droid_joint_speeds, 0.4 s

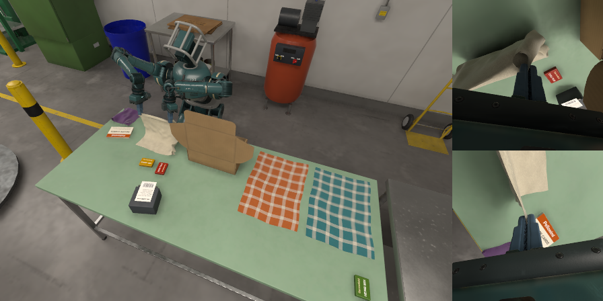R joints 135 31 -116 101 -66 77 151, 474 -127 993, 27 0 -96, 96 0 27, 2. L joints 123 27 -100 98 105 -86 -147, 472 81 993, 27 0 -96, 56 81 16, 2. Torso joints 245. Base. Camera 1314 737 1857, -64 -23 -74, -36 93 2

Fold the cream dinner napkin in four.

[-0.07, 0.10, -0.05, 0.36, 0.02, -0.08, 0.20, 0.99, -0.10, 0.08, -0.04, 0.34, 0.06, 0.07, 0.09, 0.99, 0.004, 0.000, 0.000, 0.000]
